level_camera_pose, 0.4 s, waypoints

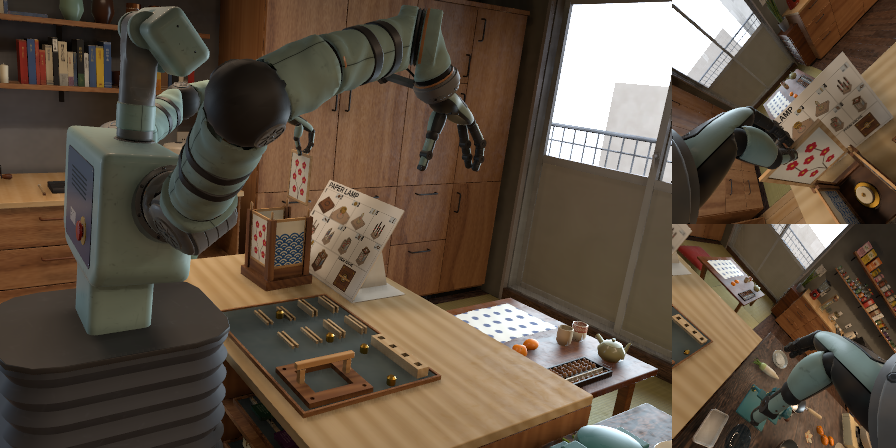R 182 139 896, 0 100 0, 85 0 53, 81, tips 13 -10 103, 18 89 104, 3 89 105. L -78 273 1753, -3 100 -7, -85 -6 -52, 0, tips 13 -34 104, 18 -47 105, 3 -46 103. Base. Camera 664, 2 27 96, 100 -8 0
R546535474500600500585500553081t500500500i500500500m500500500 L481568688497600493415494448000t500500500i500500500m500500500 B500500500

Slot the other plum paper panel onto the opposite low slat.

L480599688500600493415497447000t500489496i499506498m500505498
